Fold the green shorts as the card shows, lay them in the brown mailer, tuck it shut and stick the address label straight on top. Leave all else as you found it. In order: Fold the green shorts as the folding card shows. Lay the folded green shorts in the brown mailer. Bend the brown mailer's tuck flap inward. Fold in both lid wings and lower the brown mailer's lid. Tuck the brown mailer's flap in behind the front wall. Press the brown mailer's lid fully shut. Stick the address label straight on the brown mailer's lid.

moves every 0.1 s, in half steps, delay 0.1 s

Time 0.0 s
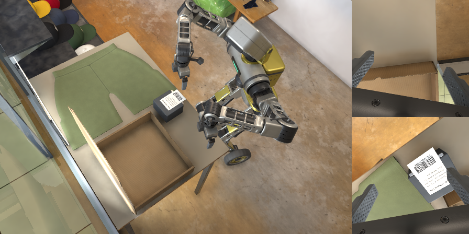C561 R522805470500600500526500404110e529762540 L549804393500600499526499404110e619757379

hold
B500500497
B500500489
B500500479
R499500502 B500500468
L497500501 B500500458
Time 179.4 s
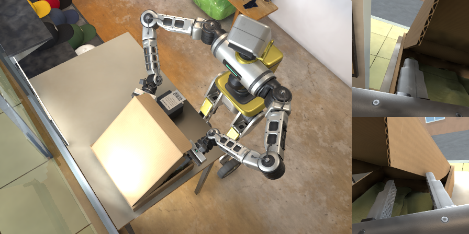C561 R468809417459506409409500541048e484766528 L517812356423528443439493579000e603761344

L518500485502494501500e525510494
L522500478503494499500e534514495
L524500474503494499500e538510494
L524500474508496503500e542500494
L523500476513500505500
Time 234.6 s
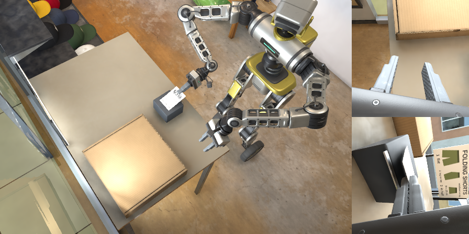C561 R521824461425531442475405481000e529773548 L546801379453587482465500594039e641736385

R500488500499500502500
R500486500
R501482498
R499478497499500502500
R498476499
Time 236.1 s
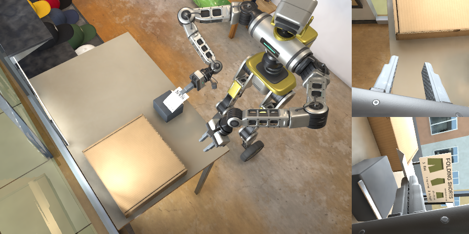C561 R524810450423522440483402487000e528770540 L546801379453587482465500594039e641736385

R515492457
R515498458499500504500
R512500460
R512500460497500503500
R515500458
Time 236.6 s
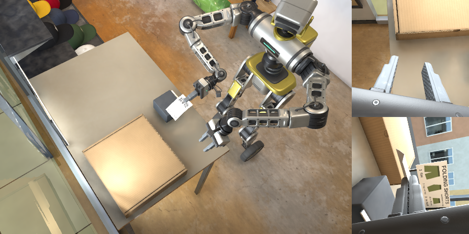C561 R528809439422518440486402489000e530772526 L546801379453587482465500594039e641736385

R515502458497500501500
R513502458499500502500
R513504456499500502500
R513504458499500502500
R511506463
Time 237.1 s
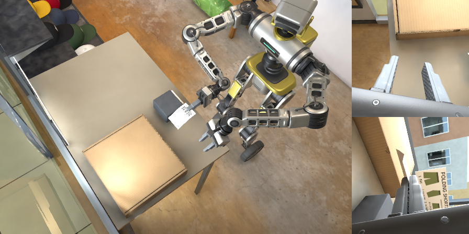C561 R531809427422515440488401491000e533775515 L546801379453587482465500594039e641736385

R510504472499500502500
R507504479
R505502485
hold
R501500498
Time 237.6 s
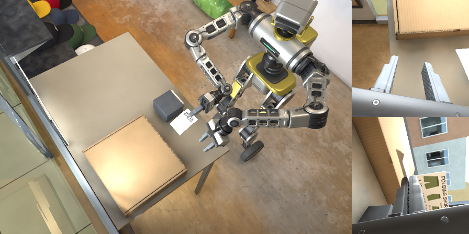C561 R533810420421514440489401491000e537777508 L546801379453587482465500594039e641736385

hold
hold
B504500500
B514500500
B527500500
R495504496 B541500500
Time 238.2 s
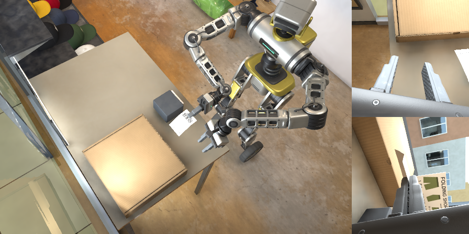C561 R531810419421514440489401491000e535777507 L543800377453586482465501594039e639736383

B551500501
B558500501
B560500501
R500500500 B559500500
B555500500
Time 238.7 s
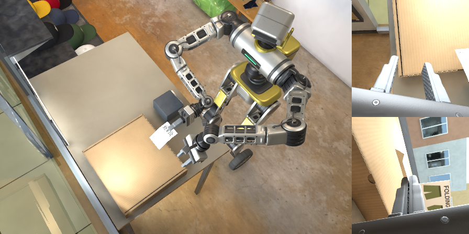C561 R507811400422514440489401491000e513777490 L519801359453587482464500593039e617736367

B547500501
B535500501
B521500500
hold
hold
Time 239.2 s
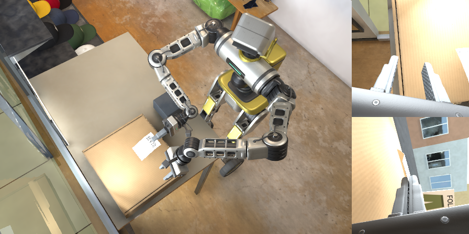C561 R490811388422514440489401491000e494777476 L503801347454587482464500593039e599736354

hold
hold
hold
hold
hold
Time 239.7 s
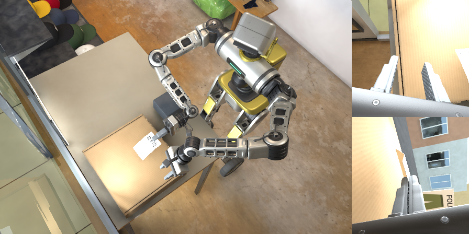C561 R491811389422514440489401491000e494777477 L504801348453587482464500593039e599736354

R495500496
R490500492501500498500e500486494
R485500488e499476491
R480500484503500497500e502480488
R476502479504500495500e500486494
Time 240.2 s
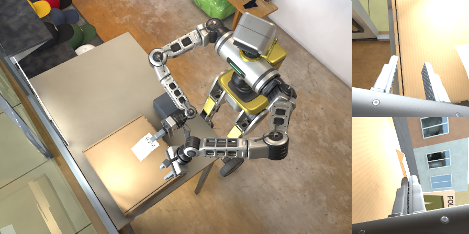C561 R489811387422515440488401490000e494774476 L504801348453587482464500593039e599736354

R472502477504500495500
R470504477504500495500
R472502477504500495500
R475502481504500495500
R478502484504500495500e503486491
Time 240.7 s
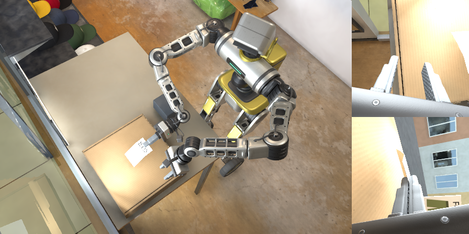C561 R481811381422521441483402487000e495772474 L504801348453587482464500593039e599736354

R482502485504500495500e505480487
R485502488504500495500e504482489
R488504492504500495500e503490492
R489504494502500494500e502496494
R495506496502500494500
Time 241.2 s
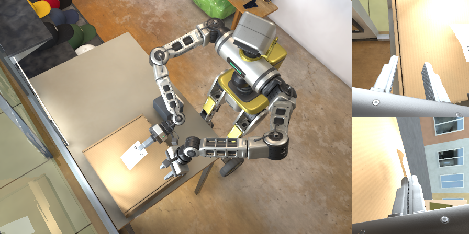C561 R477812378423527442479404484000e495768472 L504801348453587482464500593039e599735354

R497506497503500497500
R497512497503500497500
R498516499503500497500
R500516500504500495500
R500514500504500495500
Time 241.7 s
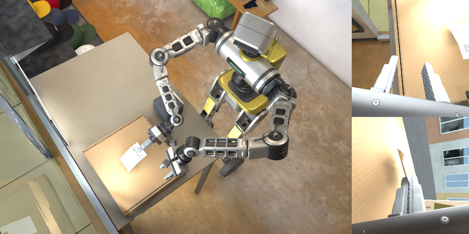C561 R476815377424531443475405481000e496768471 L504801348453587482464500593039e599735354

R502514501505500493500
R506514502505500493500e502490494
R505512504505500493500e499482496
R507512505506500494500e502484494
R506512506507500492500e501490498
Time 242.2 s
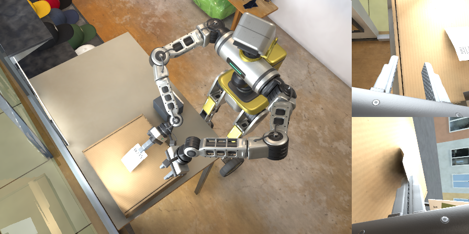C561 R477819378426538444470408477000e496767470 L504801348454587482464500593039e599736354

R505512504505500491500
R502516505507500492500
R503512503507500492500
R504512501507500492500
R502512501505500491500e502488494
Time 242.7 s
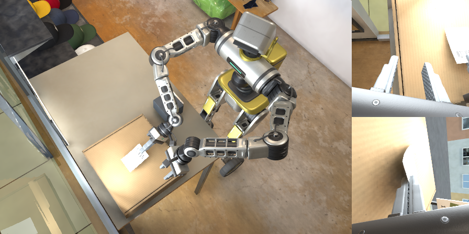C561 R478822379430547447463412471000e496765470 L504801348453587482464500593039e599735354

R502512501505500491500e501484496
R502510501507500492500e501484496
R501508503507500492500e501488496 Le500500500
R502508501507500492500
R502508501505500491500
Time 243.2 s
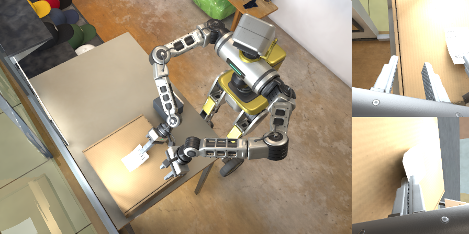C561 R478825379434555450456417466000e496763469 L504801348453587482464500593039e599737354

R502510501505500493500
R502504501504500495500
R502502501503500497500e503486492
R502504501503500497500e505482493
Re503486497
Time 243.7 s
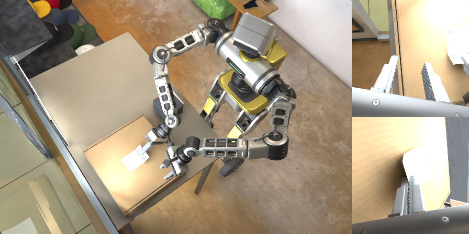C561 R479827379437561452452420463000e497761468 L504801348454587482464500593039e599736354

R500500500501500498500
hold
hold
hold
R500498500500500500508
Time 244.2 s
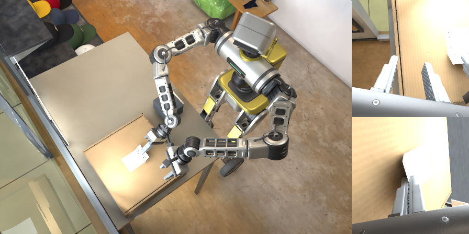C561 R479827379437562452451421463000e497759467 L504801348453587482464500593039e599736354

R498496499500500500514
R498494499
R498494499
hold
R503500503
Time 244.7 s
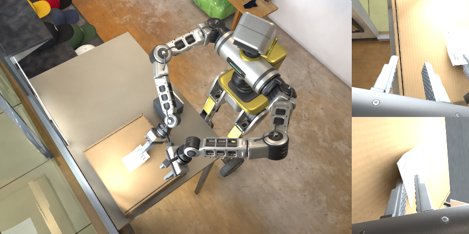C561 R478826379437562452451421463014e497759468 L504801348453587482464500593039e599736354

R508500507
R510500508
R512500508
R513498511
R515496512
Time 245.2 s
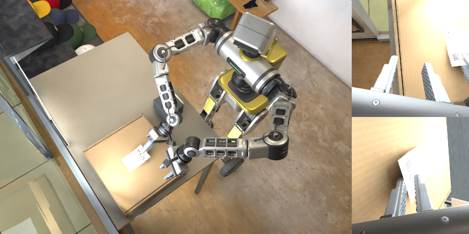C561 R481826381437562452451421463014e497758468 L504801348453587482464500593039e599736354

R513496511
R514494509
R512492508
R508494507
R505496504
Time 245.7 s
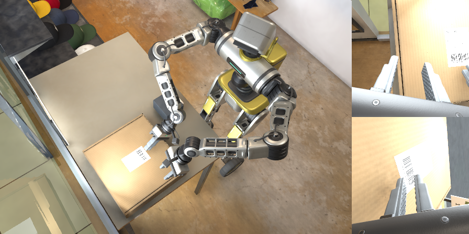C561 R484824384437562452451421463014e496757470 L504801348453587482464500593039e599736354

hold
R502500501
hold
hold
hold
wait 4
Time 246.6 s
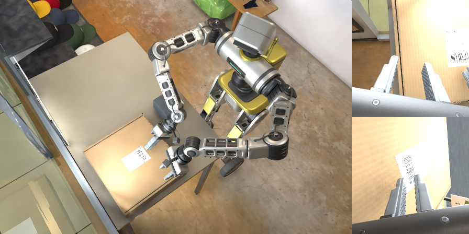C561 R485824384437562452451421463014e496756470 L504801348453587482464500593039e599736354

R501498503
R503496503500500500503 L498500499
R502492505 L497500501
R502490507 L495502502
R500486511501498503500 L493504502
R504484514501498503505 L490504503
